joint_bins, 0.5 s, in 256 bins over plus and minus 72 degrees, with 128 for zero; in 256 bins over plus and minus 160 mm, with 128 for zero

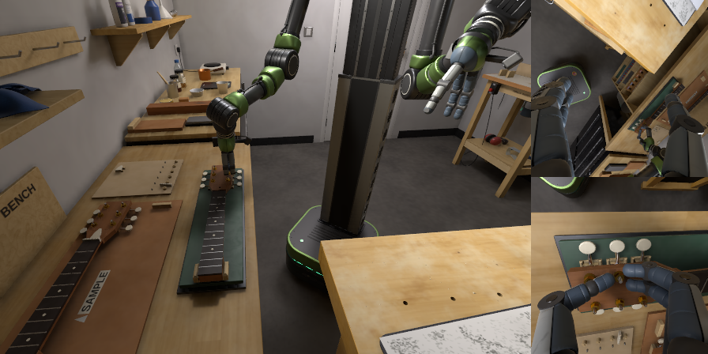R joints -1 25 58 -22 -106 -44, 580 -234 54, 10 10 -99, 71 69 14, 11, tips 0 -15 129, 12 13 130, -12 15 131. L joints 32 -4 141 40 -92 148, 440 324 348, 27 -9 -96, 91 -31 29, 126, tips 0 75 145, 12 -74 147, -12 -74 147. Torso joints 831. Base. Camera 1137 335 557, -67 -49 -56, -58 81 -2

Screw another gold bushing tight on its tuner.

128 127 129 125 133 118 24 128 128 128 128 129 128 128 127 128 128 128 128 128 128 128 255 128 128 128 128 128 128 128 128 128 128 128 128 128
